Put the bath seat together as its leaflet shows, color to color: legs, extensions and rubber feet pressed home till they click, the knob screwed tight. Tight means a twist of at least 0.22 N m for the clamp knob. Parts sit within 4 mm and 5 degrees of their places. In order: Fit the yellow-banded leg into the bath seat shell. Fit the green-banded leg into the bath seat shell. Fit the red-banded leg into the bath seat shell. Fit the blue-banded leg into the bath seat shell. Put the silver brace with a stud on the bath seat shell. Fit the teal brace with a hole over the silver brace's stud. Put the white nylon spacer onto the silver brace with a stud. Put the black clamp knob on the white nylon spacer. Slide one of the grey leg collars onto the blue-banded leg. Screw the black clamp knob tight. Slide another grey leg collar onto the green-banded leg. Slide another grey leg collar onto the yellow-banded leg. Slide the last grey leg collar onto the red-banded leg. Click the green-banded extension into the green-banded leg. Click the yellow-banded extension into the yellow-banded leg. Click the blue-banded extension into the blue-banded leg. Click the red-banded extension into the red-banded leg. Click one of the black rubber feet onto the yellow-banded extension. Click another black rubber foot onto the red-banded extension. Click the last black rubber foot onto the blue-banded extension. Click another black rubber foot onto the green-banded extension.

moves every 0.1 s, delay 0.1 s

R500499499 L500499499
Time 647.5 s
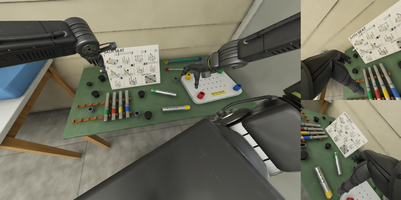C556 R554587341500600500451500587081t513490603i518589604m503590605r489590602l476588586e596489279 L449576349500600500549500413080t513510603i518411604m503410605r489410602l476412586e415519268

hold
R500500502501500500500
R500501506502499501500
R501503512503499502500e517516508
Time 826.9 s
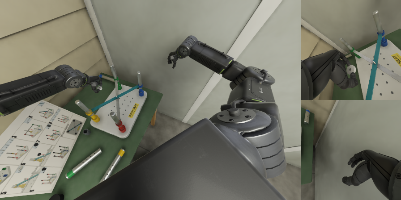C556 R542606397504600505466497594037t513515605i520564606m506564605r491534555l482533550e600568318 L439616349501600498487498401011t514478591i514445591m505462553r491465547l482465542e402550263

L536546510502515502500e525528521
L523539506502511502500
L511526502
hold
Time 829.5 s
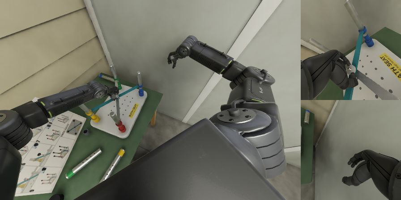C556 R542605397504600505466497594037t513515605i520564606m506564605r491534555l482533550e600568318 L449638353503600498480499402011t514478591i514445591m505462553r491465547l482465542e410565269

hold
hold
Lt500497499i501504499r500499500
Lt500499500i500502500r500499500
Lt500501500i500499500r500501500
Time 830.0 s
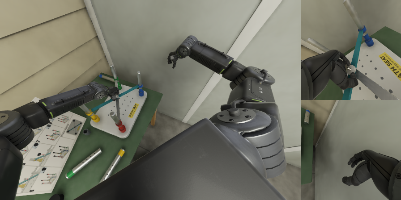C556 R542605397504600505466497594037t513515605i520564606m506564605r491534555l482533550e600568318 L449638353503600498480499402011t514478591i515445591m505462553r491464547l482465542e410565269

Lt500502500r500501500
Lt500502500i500498500
Lt500503500i500497500
Lt499506500i499493500m500500501r500500501l500500501
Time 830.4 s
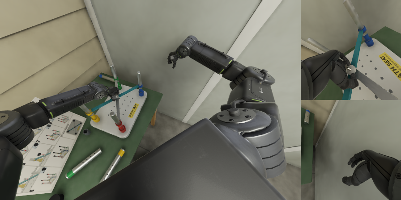C556 R542606397504600505466497594037t513515605i520564606m506564605r491534555l482533550e600568318 L449638353503600498480499402016t514481591i514442591m505462553r492465547l482465542e410565269

Lt499508500i498491500m500501505r500501503l500501503
Lt499505500i498492500m500501506r500501506l501503504
Lt500501500i499495500m500501506l500501503
R498498498 L500497499i500500501m500500505l500500502
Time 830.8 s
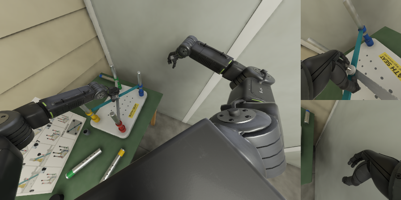C556 R542606397504600505466497594037t513515605i520564606m506564605r491534555l482533550e600568318 L449638353503600498480499402025t513486591i513434591m505464560r492466552l482467546e410565269

R490495497501496503500 L500488498r500500502l500500501
R478490496502492507500 L500478498i500502500r500500502l500500501e496485500
R461483495503487511500 L499467498l500500501
R447477494504484513500 L497460498r500500502l500500501
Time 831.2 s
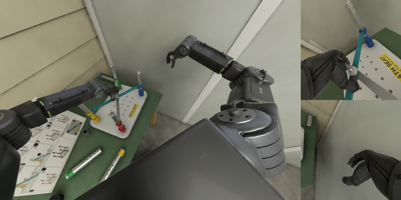C556 R537603397499600506460494592037t513515605i520564606m506564605r491534555l482533550e599568318 L449633352503600498480499402024t513486591i513435591m505464562r492466554l481467547e409562269

R437473493505482515500 L489455493l501500501
R435473492505482516500 L480453487l501501502
R444476493505484515500 L469452481
R457481494504487512500 L463451478e471471471
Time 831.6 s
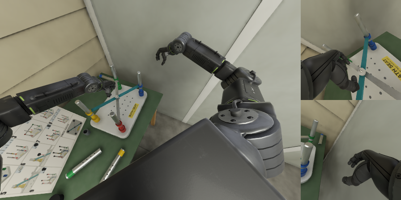C556 R517596395482598509446482582037t513515605i520564606m506564605r491534555l482533550e593572322 L444620350503600499480499402023t513486591i513435591m505464562r492466556l482467549e403554264

R474488496503491508500 L459450475l500500501
L458450475
L458450475
L459452475
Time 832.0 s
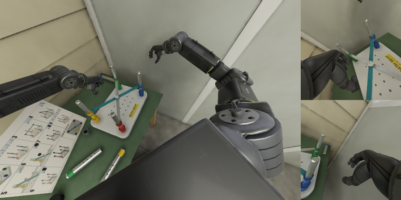C556 R511594395474596509441477577037t513515605i520564606m506564605r491534555l482533550e590574323 L432605343503600499480500402023t513486591i513435591m505464562r492466556l482467550e394546254

L463458478
L470465482
L480477487
hold
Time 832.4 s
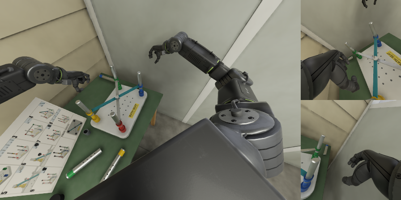C556 R511594395474596509441476577037t513515605i520564606m506564605r491534555l482533550e590574323 L422594337503600499480500402023t513486591i513435591m505464562r492466556l482467550e390542245

hold
hold
hold
hold
B497504503
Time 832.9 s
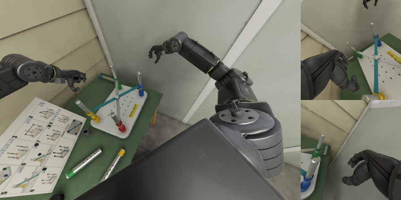C556 R511594395474596509441476577037t513515605i520564606m506564605r491534555l482533550e590574323 L421593337503600498480499402023t513486591i513435591m505464562r492466556l482467550e389541244

B491512507
B485522513
B479530518
B473537523
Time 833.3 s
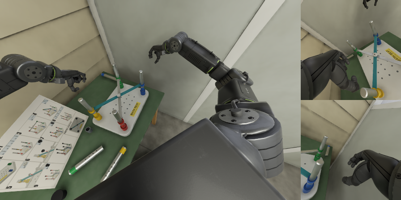C556 R510594394474596509441476577037t513515605i520564606m506564605r491534555l482533550e588574321 L420593336503600498480499402023t513486591i513435591m505464562r492466556l482467550e387541239

B467544526
B463549530
B460553532
B458556534
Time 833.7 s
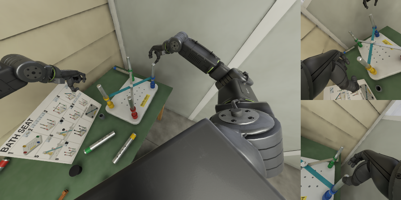C556 R511594394474596509441476577037t513515605i520564606m506564605r492534555l482533550e590574323 L420593336503600498480499402023t513486591i513435591m505464562r492466556l482467550e389541243

B457557535
B458556535
B459555534
B461552532
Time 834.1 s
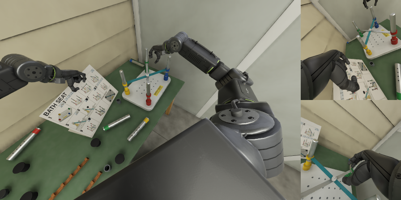C556 R511593395474596510441476577037t513515605i520564606m506564605r492534555l482533550e588574321 L421593337503600499480499402023t513486591i513435591m505464562r492466556l482467550e388541240

B465547529
R501499499 B469541525
B474535521
B480527517
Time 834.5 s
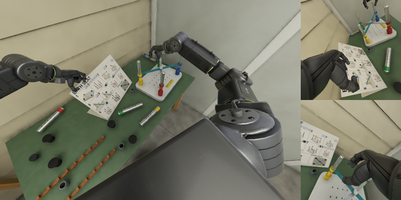C556 R511593395474596510441476577037t513515605i520564606m506564605r492534555l482533550e589574323 L421593337504600499480499402023t513486591i513435591m505464562r492466556l482467550e389542242

B487518511
B494509505
L502500502
hold
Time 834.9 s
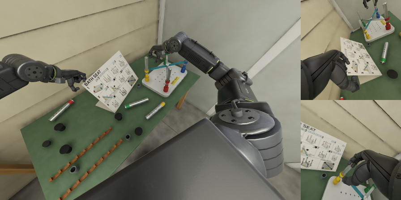C555 R511593395474596510441476577037t513515605i520564606m506564605r491534555l482533550e591574325 L421593337504600499480499402023t513486591i513435591m505464562r492466556l482467550e390542246

hold
hold
hold
hold
